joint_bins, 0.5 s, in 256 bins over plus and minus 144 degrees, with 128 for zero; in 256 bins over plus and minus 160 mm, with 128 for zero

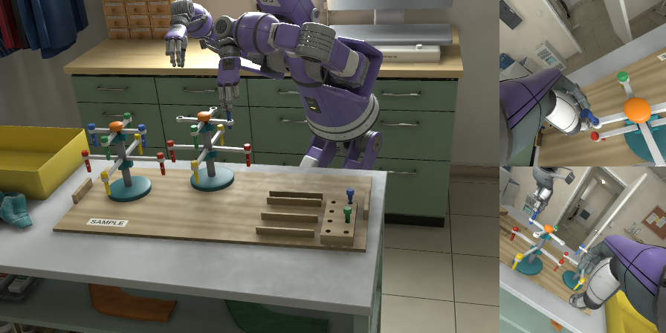R joints 150 109 -77 127 120 -69 -9, 354 -323 305, 31 22 -93, 76 53 38, 46, tips 15 16 124, 24 77 125, 6 77 125, -10 40 66. L joints 153 18 -94 105 92 -111 122, 468 37 275, 0 0 -100, -74 -68 0, 14, tips 15 -32 124, 24 -62 125, 6 -61 126, -10 -43 56. Torso joints 381. Base. Camera 1511 1238 934, -59 -65 -48, -70 71 -9

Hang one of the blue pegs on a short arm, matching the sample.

128 128 128 128 128 128 128 121 128 128 128 128 128 128 128 128 128 128 128 128 127 128 126 131 126 131 130 0 128 128 128 128 128 128 128 128 128 128 128 128 128 128 128 128
